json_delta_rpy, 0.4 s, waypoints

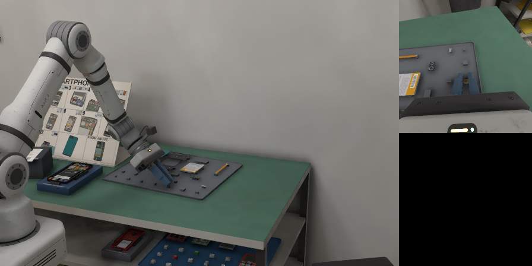R 541 -214 828, -4 -74 -67, -100 5 0, 12. Base. Camera -952 -996 1539, 87 39 -31, 41 -91 -1

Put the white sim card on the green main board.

{"arm": {"position": {"x": -0.4, "y": 4.0, "z": 26.9}, "rotation": {"roll": 0.4, "pitch": -0.6, "yaw": -0.5}, "grip": 0.10}, "base": {"forward": 0.1, "left": 0.0, "turn_left": 0.0}}
